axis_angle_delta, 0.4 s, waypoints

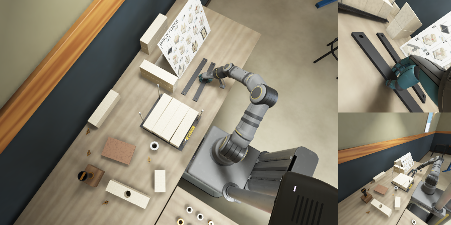R 343 -354 13, 1 0 -100, 97 24 1, 25, tips 13 23 104, 18 61 105, 3 59 105. Base. Camera 257 235 1243, 14 -23 -96, -86 -51 0

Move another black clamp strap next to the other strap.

position: -0.1 0.0 0.0; gripper: 3.5; thumb: 0.0 -0.7 0.0; index: 0.0 0.6 0.0; middle: 0.0 0.6 0.0
base: 0.0 0.0 0.0
